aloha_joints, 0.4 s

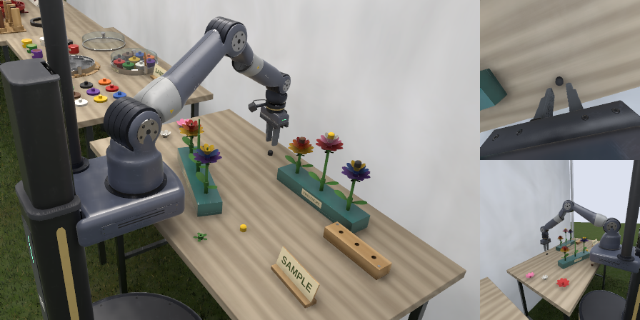R joints -14 69 53 0 58 16, 645 141 60, 1 0 -100, 5 100 0, 26. Torso joints 550. Base. Camera -359 -1013 876, 52 69 -51, 82 -57 6
[-0.237, 1.198, 0.923, -0.001, 1.013, 0.286, 0.24, 0.550, 0.000, 0.000, 0.000]

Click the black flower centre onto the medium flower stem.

[-0.232, 1.246, 0.917, 0.013, 0.971, 0.273, 0.24, 0.550, 0.000, 0.000, 0.000]
